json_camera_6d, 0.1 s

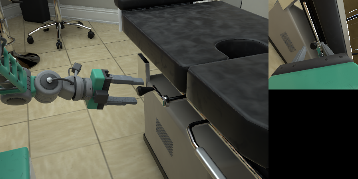R 5 6 937, 91 5 41, 28 -80 -53, 62. Camera 896, -4 -87 -49
{"arm": {"position": [0.005, 0.006, 0.937], "rotation": [-0.302, -0.596, 0.744, 0.277, -0.801, -0.530], "gripper": 0.062}}

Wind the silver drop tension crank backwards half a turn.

{"arm": {"position": [0.017, 0.006, 0.944], "rotation": [-0.310, -0.601, 0.737, 0.279, -0.798, -0.534], "gripper": 0.027}}
